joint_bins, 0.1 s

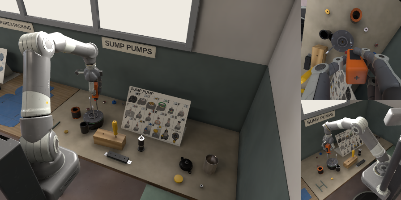R joints -33 35 -24 89 -2 68 -37, 643 162 250, 3 1 -100, 93 37 3, 35, tips 0 -22 175, 30 15 177, 0 37 178, -30 15 177. Torso joints 788. Base. Camera -296 -571 1029, 76 28 -59, 37 -93 4

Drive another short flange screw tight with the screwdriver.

128 128 128 128 128 127 128 33 128 127 128 128 129 130 128 129 129 128 128 128 128 128 128 128
